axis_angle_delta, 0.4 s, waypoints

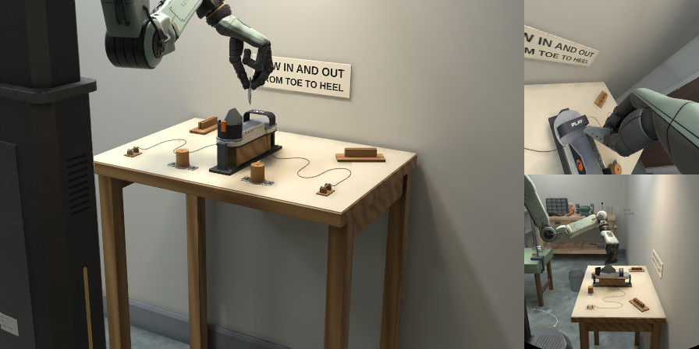R 592 31 999, -6 -7 -100, 56 -83 2, 0, tips 19 47 148, 30 62 150, 8 64 149, -13 52 67. Base. Camera -889 -977 1380, 79 52 -33, 55 -83 1

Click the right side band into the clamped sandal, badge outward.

position: -1.4 -1.6 -2.7; rotation: 0.00 0.00 -1.00 23.9; thumb: 0.2 2.0 -0.8; index: -0.2 -1.1 -0.5; middle: -0.1 -0.8 -0.5; ring: 0.0 0.0 0.0
